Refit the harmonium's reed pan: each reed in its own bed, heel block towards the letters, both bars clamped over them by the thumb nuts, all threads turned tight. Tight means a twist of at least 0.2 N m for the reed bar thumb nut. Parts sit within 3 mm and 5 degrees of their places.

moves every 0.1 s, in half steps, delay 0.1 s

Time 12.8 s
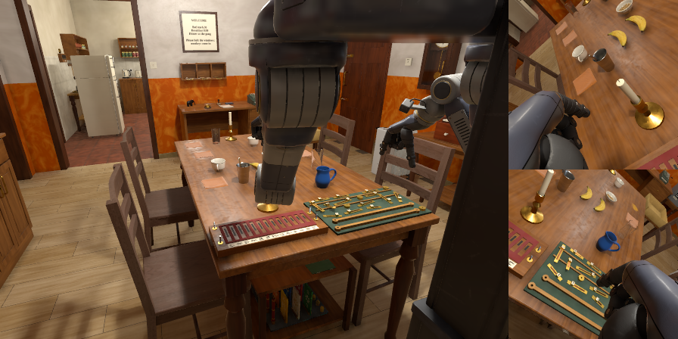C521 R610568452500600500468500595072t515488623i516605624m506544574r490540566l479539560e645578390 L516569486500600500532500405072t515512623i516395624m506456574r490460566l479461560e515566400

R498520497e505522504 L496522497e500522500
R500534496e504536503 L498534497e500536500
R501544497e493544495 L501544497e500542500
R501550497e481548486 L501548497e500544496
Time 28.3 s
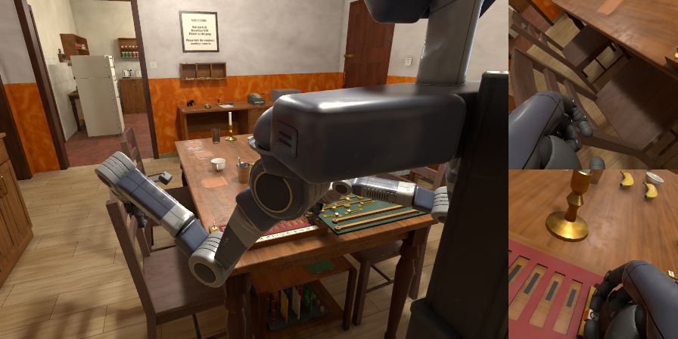C521 R554643491473596496477497597002t518534606i520556608m506545563r490543556l478542551e644598429 L424608430500600500518500402013t517473607i517433608m506457574r490460566l479461560e482602381

R503500498507500492500
R501500497506500483500e487488521
R499500498509500475500
R496502497511500471500
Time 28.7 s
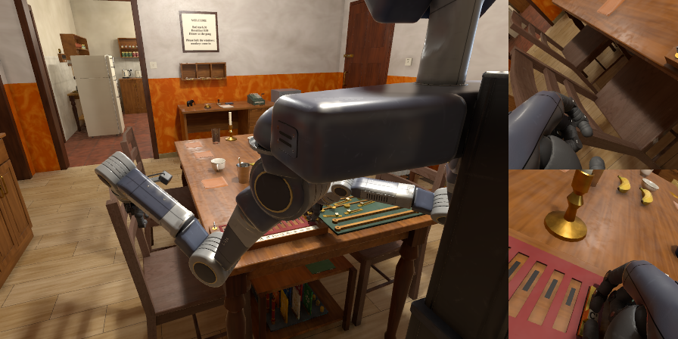C521 R554643491482598502476494597002t518534606i520556608m506545563r490543556l478542551e642597432 L424608430500600500518500402013t517473607i517433608m506457574r490460566l479461560e482601381

R496502497510500474500
R498502497506500483500
hold
hold
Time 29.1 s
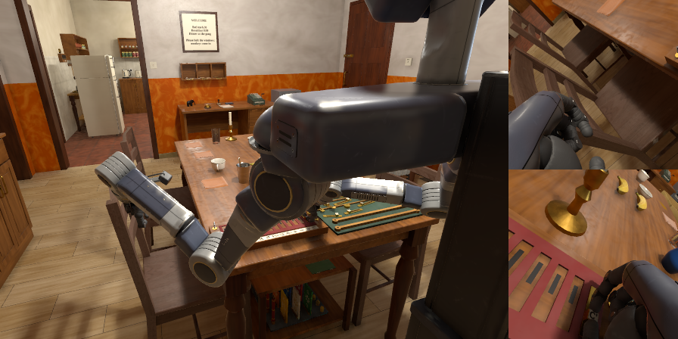C521 R554643491498600508475492596002t518534606i520556608m506545563r490543556l478542551e637596435 L424608430500600500518500402013t517473607i517433608m506457574r490460566l479461560e482601381

R502500499t501506497i500493495
Rt501502499i500497499
R501498497t500499500i500501500
Rt500497500i500502500
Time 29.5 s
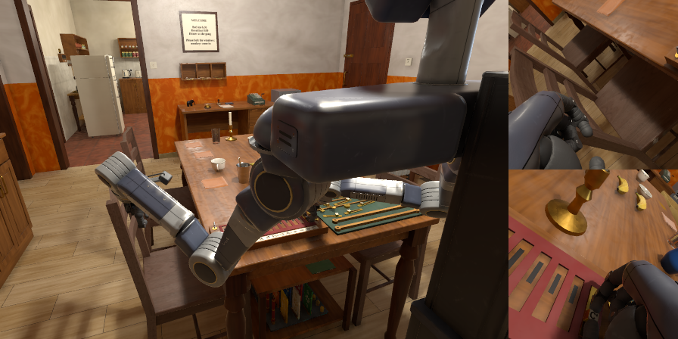C521 R554643491498600508475492596002t518534606i520557608m506545563r490543556l478542551e637596435 L424608430500600500518500402013t517473607i517433608m506457574r490460566l479461560e482602381

R502496499t500496501i500503500
R502492499t500495501i500504500
R502480499498500501500t499494501i499509500m500499505r500498504l501498503
R504468500497502499500t500497500m500500506l501497505
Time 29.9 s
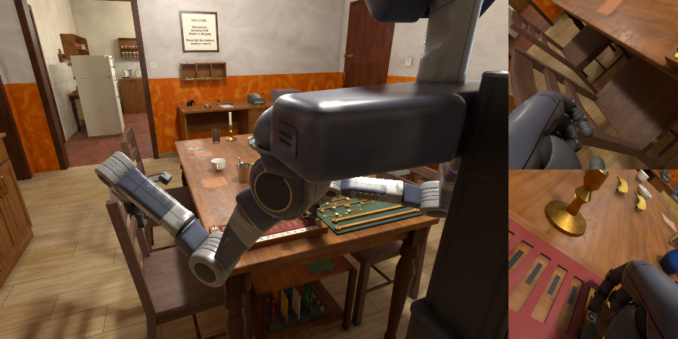C521 R554641491498600507475493597011t518528607i519562608m506545564r490543556l478542551e638595436 L424608430500600500518500402013t517473607i517433608m506457574r490460566l479461560e482601381

R513458507496508500500i498505499m500500506r500498507l500499503e502482520
R527452512493516499500t500500499m500500506r500500504l500499505e504478520
R557462528495532498500m500499505r500500502e508486510
R583476543496548500500m500499504r500500502l501499504e512496500
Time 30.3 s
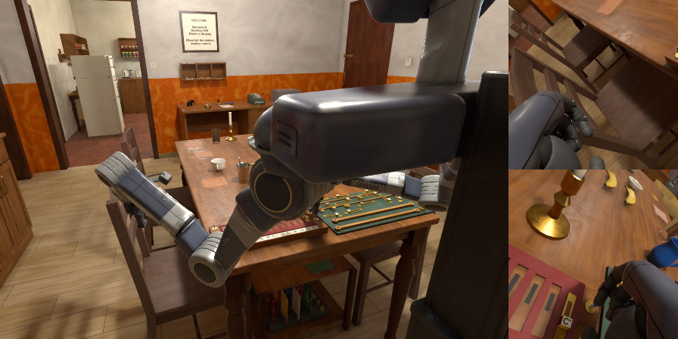C521 R561632494499600503489496599014t518527606i517567607m506544572r490541563l478539557e639592439 L424608430500600500518500402013t517473607i517433608m506457574r490460566l479461560e482601381

R604490552497560499500r500500502e511500496
R614496558497566499500m500500501e508498498
R615500559498568501500r500500502l500500501e506494503
R616500557500568500500e501490511
